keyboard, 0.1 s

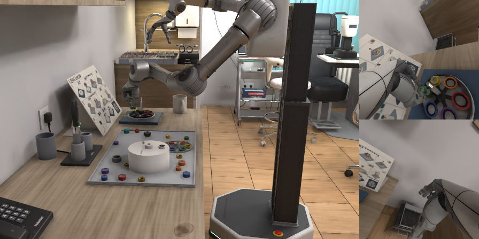R -118 195 2151, 0 100 0, -96 0 27, 104, tips 9 -10 133, 25 112 135, 7 113 135, -11 113 131. L -243 497 1828, 1 100 0, 61 -1 -79, 11, tips 15 -32 134, 16 -69 135, 7 -48 68, -11 -46 60. Base. Camera 574, 0 30 95, 100 -1 0

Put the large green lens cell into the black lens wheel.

L> f1 x11
